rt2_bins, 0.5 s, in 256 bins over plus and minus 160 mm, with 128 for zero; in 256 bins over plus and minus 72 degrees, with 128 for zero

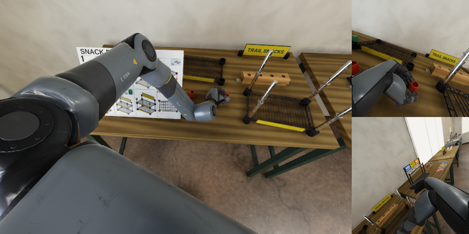R 466 -345 410, 59 61 -53, 72 -70 0, 96, tips 17 -13 122, 29 106 123, 6 107 125, -18 107 121. L 673 54 22, 60 -56 -57, -69 -72 -2, 26, tips 17 -25 124, 25 -67 124, 6 -67 124, -13 -42 57. Base. Camera 111 32 645, 47 25 -85, 47 -88 0

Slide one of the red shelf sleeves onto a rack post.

0 128 128 128 128 128 128 0 128 128 128 128 128 128 128 128 128 128 128 128 129 128 128 128 128 128 160 128 131 128 129 124 128 128 124 128 128 129 135 128 128 128
